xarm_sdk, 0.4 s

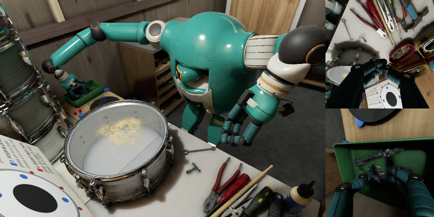R 389 -613 794, -40 -3 -92, 91 7 -40, 26, tips 0 -22 145, 12 21 146, -12 21 146. L 410 290 1028, 31 -26 -91, 74 67 6, 0, tips 0 -1 139, 12 7 141, -12 1 145. Base. Camera 718 377 1378, -55 -54 -64, -65 75 -7
right.set_servo_cartesian([389.2, -613.1, 793.7, -156.4, -0.2, 94.4])
right.set_gripper_position(178)
right.move_thumb(0.0, -22.3, 145.2)
right.move_index(11.5, 21.0, 145.9)
right.move_middle(-11.5, 21.3, 146.5)
left.set_servo_cartesian([410.1, 290.5, 1027.9, 176.1, 23.6, 130.7])
left.set_gripper_position(0)
left.move_thumb(0.0, -0.7, 139.3)
left.move_index(11.5, 7.3, 140.7)
left.move_middle(-11.5, 0.5, 145.3)
base.move(0.0, 0.0, 0.0)

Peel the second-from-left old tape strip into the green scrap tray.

right.set_servo_cartesian([389.9, -614.1, 792.2, -158.3, -0.1, 94.4])
right.set_gripper_position(180)
right.move_thumb(0.0, -21.6, 145.2)
right.move_index(11.5, 21.3, 146.5)
right.move_middle(-11.5, 21.4, 146.4)
left.set_servo_cartesian([410.2, 290.3, 1028.0, 176.1, 23.6, 130.7])
left.move_thumb(0.0, 6.9, 142.3)
left.move_index(11.5, -5.8, 147.3)
left.move_middle(-11.5, -6.8, 148.3)
base.move(0.0, 0.1, 0.0)
